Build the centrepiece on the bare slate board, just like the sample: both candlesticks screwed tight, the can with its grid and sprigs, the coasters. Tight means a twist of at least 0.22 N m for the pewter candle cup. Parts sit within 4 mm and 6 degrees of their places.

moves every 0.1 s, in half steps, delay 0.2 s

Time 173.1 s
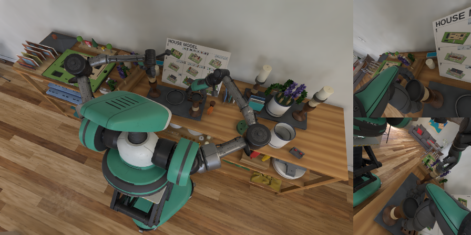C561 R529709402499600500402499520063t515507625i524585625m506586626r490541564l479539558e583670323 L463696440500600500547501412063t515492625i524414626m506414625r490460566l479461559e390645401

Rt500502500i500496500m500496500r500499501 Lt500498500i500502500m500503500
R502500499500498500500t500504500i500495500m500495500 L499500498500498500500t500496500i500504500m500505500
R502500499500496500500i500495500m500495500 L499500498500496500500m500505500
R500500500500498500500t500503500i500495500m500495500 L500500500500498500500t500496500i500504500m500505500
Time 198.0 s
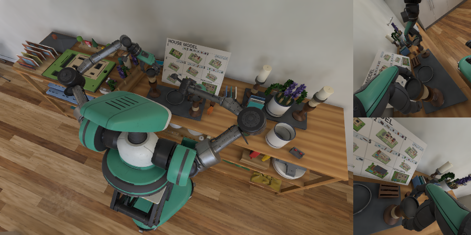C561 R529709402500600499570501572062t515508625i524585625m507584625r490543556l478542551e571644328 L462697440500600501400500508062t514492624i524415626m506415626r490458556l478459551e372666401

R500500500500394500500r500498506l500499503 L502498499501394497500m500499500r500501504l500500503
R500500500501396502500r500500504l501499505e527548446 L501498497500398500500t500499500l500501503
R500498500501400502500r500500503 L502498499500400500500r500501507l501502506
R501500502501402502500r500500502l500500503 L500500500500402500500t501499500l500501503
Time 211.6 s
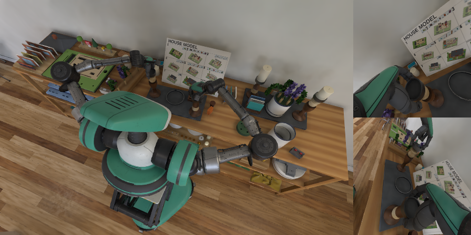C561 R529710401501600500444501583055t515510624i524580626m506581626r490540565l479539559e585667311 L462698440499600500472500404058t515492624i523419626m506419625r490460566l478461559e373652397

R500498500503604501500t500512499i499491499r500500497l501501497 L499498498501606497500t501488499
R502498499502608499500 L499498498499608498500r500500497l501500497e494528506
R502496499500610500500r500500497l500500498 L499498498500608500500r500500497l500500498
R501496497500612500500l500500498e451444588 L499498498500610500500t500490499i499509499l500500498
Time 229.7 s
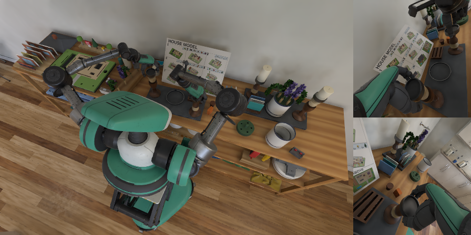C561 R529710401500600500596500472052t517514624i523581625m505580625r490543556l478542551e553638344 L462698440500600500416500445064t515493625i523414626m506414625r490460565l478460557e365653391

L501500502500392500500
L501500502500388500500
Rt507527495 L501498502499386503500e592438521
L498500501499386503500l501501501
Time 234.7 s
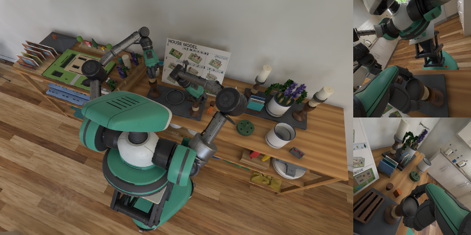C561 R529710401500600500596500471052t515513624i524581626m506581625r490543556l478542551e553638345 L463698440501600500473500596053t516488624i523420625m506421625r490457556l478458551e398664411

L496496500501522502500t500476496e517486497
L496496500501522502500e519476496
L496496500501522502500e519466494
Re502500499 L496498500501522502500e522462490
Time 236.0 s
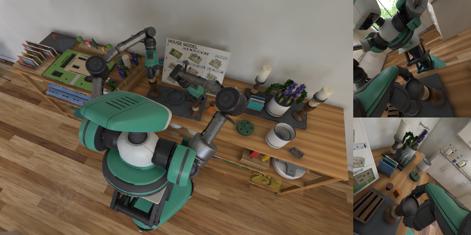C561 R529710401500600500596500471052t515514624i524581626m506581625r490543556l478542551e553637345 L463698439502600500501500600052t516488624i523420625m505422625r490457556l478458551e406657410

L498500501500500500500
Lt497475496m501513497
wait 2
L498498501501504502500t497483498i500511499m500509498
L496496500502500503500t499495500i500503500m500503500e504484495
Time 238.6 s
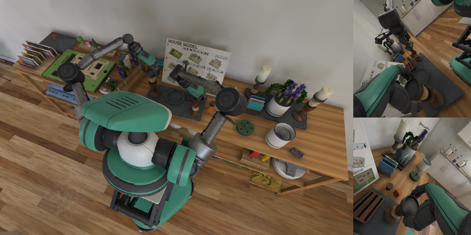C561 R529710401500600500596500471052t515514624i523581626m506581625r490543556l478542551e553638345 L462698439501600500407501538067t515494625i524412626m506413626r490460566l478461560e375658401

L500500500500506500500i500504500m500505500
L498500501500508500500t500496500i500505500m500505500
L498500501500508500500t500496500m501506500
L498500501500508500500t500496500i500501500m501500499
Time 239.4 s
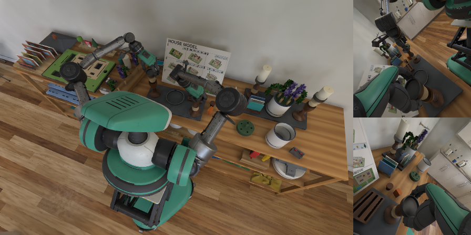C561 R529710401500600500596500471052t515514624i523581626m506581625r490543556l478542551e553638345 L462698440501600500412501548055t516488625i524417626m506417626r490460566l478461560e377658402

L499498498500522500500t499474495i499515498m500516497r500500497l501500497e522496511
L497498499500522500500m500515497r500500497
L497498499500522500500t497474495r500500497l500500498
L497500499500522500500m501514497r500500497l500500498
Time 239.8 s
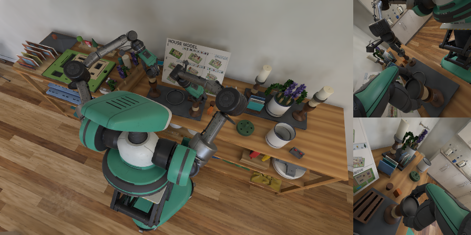C561 R529710401500600500596500471052t515514624i523581626m506581625r490543556l478542551e553638345 L463698440500600501421500561052t518486625i523419625m505420625r490460562l479461556e381658404

L497498499500518500500
L497498499500514500500t496474495r500499497l500499498
L497500499500510500500
L497500499500508500500
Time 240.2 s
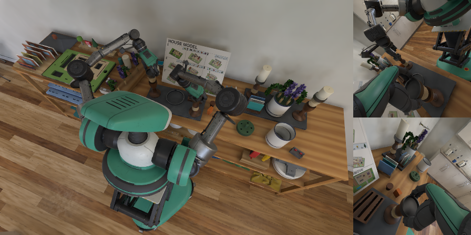C561 R529710401500600500596500471052t515514624i523581626m506581625r490543556l478542551e553638345 L463698440500600500429500571052t518487625i523419625m505420625r490460559l479461554e385659405

L497500499498508501500t495474495r499499499l500499498
L497500499500510500500
L497500499500510500500
L497500499500510500500t494474495i500513499r500498499l500499499
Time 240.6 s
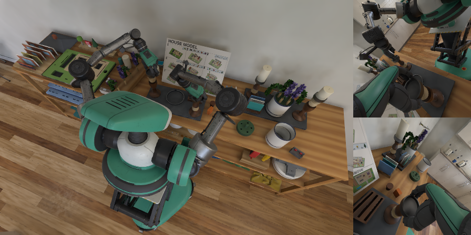C561 R529710401500600500596500471052t515514624i523581626m506581625r490543556l478542551e553638345 L462698440500600500433500574052t518487625i523419625m505420625r490459557l478459552e386659406

L498498501500510500500
L497500499500508500500e511492503
L497500499500508500500
L499500498500510500500t493474494
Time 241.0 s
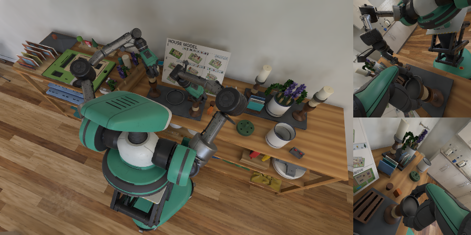C561 R529710401500600500596500471052t515514624i523581626m506581625r490543556l478542551e553638345 L462698440500600500437500578052t517486625i524419626m505419626r490457556l478458551e388659407

L499500498500510500500
L498500501500510500500
L497500499500510500500
L499500498500510500500
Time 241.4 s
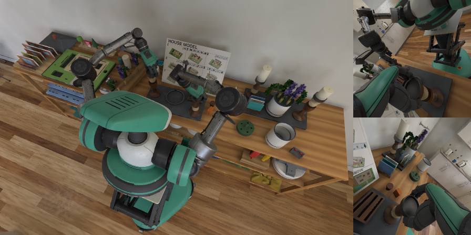C561 R529710401500600500596500471052t515514624i523581626m506581625r490543556l478542551e553637345 L462698440500600500441500580052t516486624i524419626m505419626r490457556l478458551e389658407

L499500498500510500500
L500500500500510500500
L500500500500510500500t493474494m502514496
L499500498500512500500
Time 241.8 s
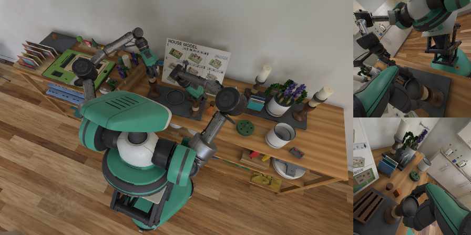C561 R529710401500600500596500471052t515514624i523581626m506581625r490543556l478542551e553637345 L462698440501600500445500583052t516487624i524419626m505419626r490457556l478458551e390658407

R500500500500500500500 L500500500500500500500
hold
hold
hold
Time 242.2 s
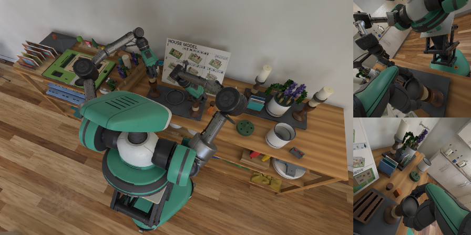C561 R529710401500600500596500471052t515514624i523581626m506581625r490543556l478542551e553637345 L462698440500600500445500584052t515487624i524420626m506419625r490457556l478458551e391658408

L500500500500502500500
Rt503522496i498488498m501489497 Lt495479496i499510499m501511498
Rt501508499i499495499m500496499 L500498500t498492499i500504499m500504499
R498498501500502500500t500499500i500501500m500501500 Lt500501500i500499500m500499500
Rt500499500m500501500 Lt500501500i500499500m500499500
R500498500500496500500t501499500i500502500m500502500 L498498501500498500500t499502500i500498500m500498500
R500500500500468500500t501498500i500502500m500502500 L498498501500464500500t499502500i500498500m500498500
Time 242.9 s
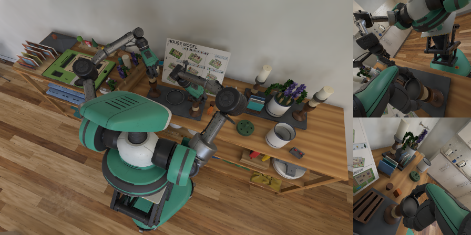C561 R529710401500600500596500471056t515512624i524583626m506582625r490543556l478542551e553637345 L462698440500600500445500584055t516488624i525418626m506418625r490457556l478458551e391659408

R500500500500438500500t501494500i500505500m500505500r500500501l500499501 L498498501500426500500t499505500i500495500m500495500r500500501l500500501e431494472
R498498497500420500500t500489500i500509500m500509500r500498503l501498503 L497498499500404500500t500509500i499490500m500491500r500503503l500502504
R498498497500416500500t499492500i500506500m500507500r500497504l501498506 L499496498499400498500m501492500r500502506l500501503
R499500498500416500500r500498507l500499503e546506444 L502498499499398498500t500504500i499496500m501496500r500501504l501501504e426494454
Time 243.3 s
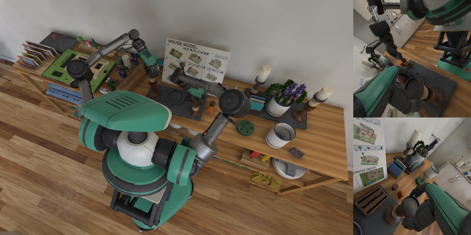C561 R529710402500600500600500500064t516508624i524587626m506586625r490543557l478542551e556637342 L462698440500600500421500561063t515492624i525414626m506414625r490457557l478458551e384658405

R502500499500416500500l501498503 L502498499499398498500r500500503
R502500499499416498500r500500504l501499503 L502498499499398498500i500501500m500501500r500500502l501502504e451478454
R499498498500416500500t500501500r500500502l501499503e564550439 L502496499499400498500r500500502l501501504
R499498498500416500500r500500502 L501496497500402500500r500500502l501501503e484472472
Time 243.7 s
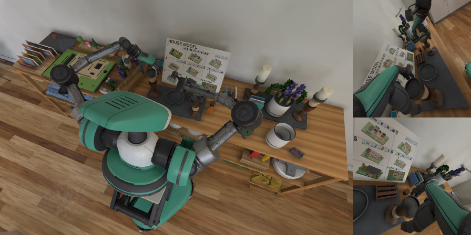C561 R529710401500600500582501557075t515501624i524592626m506592625r490540564l478539556e566638330 L462698440499600500400499492075t515498624i524408626m506408625r490459562l478460556e370657396

R502502499500418500500l500500502 L501500497500404500500r500500502l500500502e498490492
R502500499500418500500 L500498500500402500500r500500502e512498509
R500500500500420500500 L499498503500402500500
R502500499500444500500 L501498502500430500500
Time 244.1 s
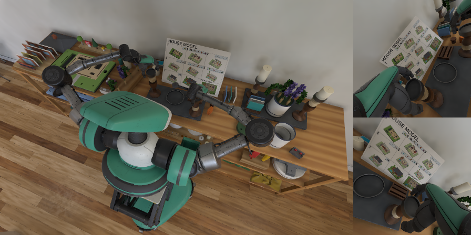C561 R529710401500600500535500594074t515502624i524592626m506592625r490540566l479539559e577648318 L462697440500600500429500430074t515498624i524408626m506409625r490459564l479461559e365652391

R503500501 L502498499500468500500
R500500500501496502500
hold
R499498498500500500500 L498500501
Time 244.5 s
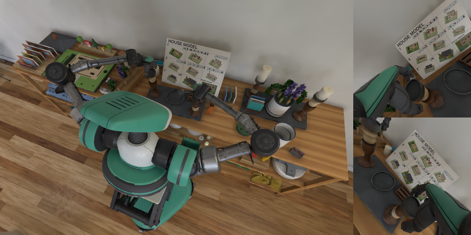C561 R529710401500600500503500600074t515502624i524592626m506592625r490540566l478539560e582655310 L463697440500600500462500407074t515498624i524408626m506409625r490459565l478461560e370649393

hold
hold
R500500500
hold
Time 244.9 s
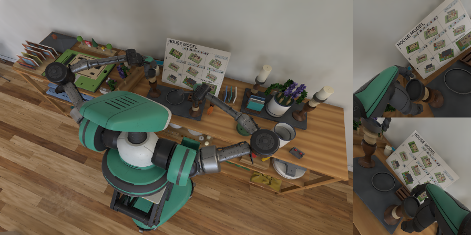C561 R529710401500600500503500600074t515502624i524592626m506592625r490540566l478539560e582655310 L462697440500600500462500407074t515498624i524408626m506409625r490459565l478461560e370649393

R499502498
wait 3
R500498500
R500496500 L500496500
R500488500 L500488500
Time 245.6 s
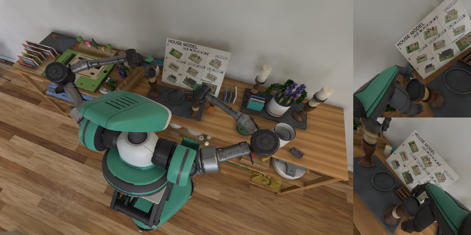C561 R529711401500600500503500600074t515502624i524592626m506592625r490540566l478539560e582655310 L462697440500600500462500407074t515498624i524408626m506409625r490459565l478461560e370649393

R502478499 L500476500e501502502
R510466494 L494464510e500508504
R524462489 L490458526e503506505
R546468479 L483464551
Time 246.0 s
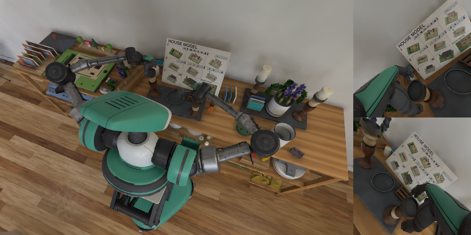C561 R529707401500600500503500600074t515502624i524592626m506592625r490540566l478539560e582655310 L462694440500600500462500407074t515498624i524408626m506409625r490459565l478461560e370649393

R567478472 L477478573
R585492464 L477502586
R595502460 L485526591
R600508457 L496550590e527512524
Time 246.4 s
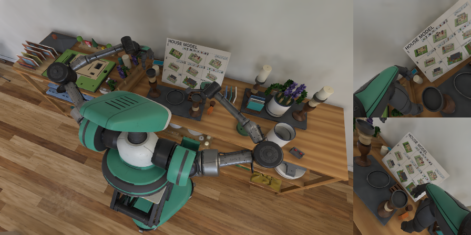C561 R540702396500600500503500600074t515502624i524592626m506592625r490540566l478539560e584659301 L459688452500600500462500407074t515498624i524408626m506409625r490459565l478461560e371650394

R602508456 L504566585r500501501e534512527
R602508456 L511576581
R602508456 L514580577
R602510456 L514584577503500501500
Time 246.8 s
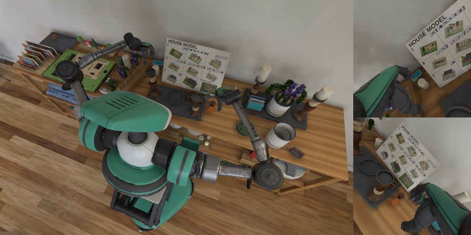C561 R561703387499600501503499600074t515502624i524592626m506592625r490540566l478539560e585673285 L458699470500600499462499408074t515498624i524408626m506409625r490460566l478461560e376653399

R600508457 L513582573
R600506457 L513578559e544528526
R600506457 L510570542
R602506456 L505552525
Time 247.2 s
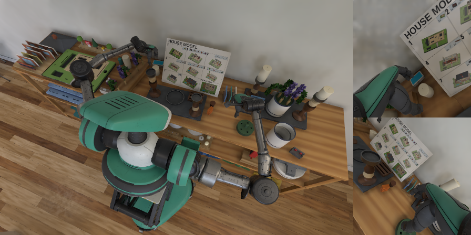C561 R582705378499600501503499600074t515502624i524592626m506592625r490540566l478539560e582683275 L461716486499600499462499408074t515498624i524408626m506409625r490460566l479461560e386660406

R602508456 L501534511
R602506456e496512497 L501516502
R600506457
R600506457
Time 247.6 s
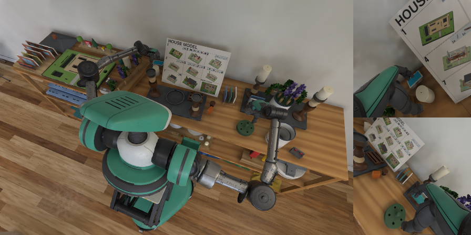C561 R603707369499600500503500600074t515502624i524592626m506592625r490540566l478539560e580687270 L462726491500600499462499408074t515498624i524408626m506409625r490460566l479461560e391664409

R600510457
R600508457
R598508458
R592506460
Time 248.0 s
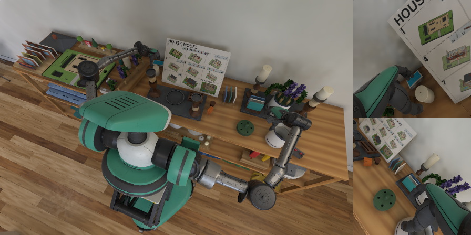C561 R624708360499600501503499600074t515502624i524592626m506592625r490540566l478539560e581687271 L462726490500600500462500408074t515498624i524408626m506409625r490460566l479461560e392664409

R582504465
R560504476
R537502484
R517500493
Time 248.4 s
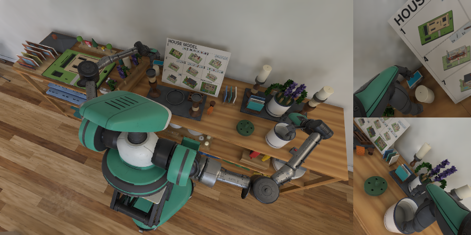C561 R642710352499600501503499600074t515502624i524592626m506592625r490540566l478539560e583682275 L462726490500600500462500408074t515498624i524408626m506409625r490460566l479461560e392664409

hold
hold
hold
L499510498500498500500t500498500m500501500
L501522497t501493500i500502500m500503499r500499499l500500499
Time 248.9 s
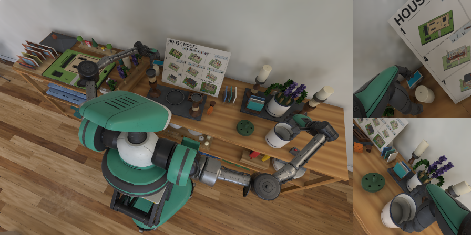C561 R646710351500600500503500600074t515502624i524592626m506592625r490540566l478539560e583680278 L462726490500600500462500408074t515498624i524408626m506409625r490460566l479461560e392664409

L501540497t500498500i500499500m500501500l501500500
L501550497t500501500i500501500r500499500
L499552498r500500501
L499546498
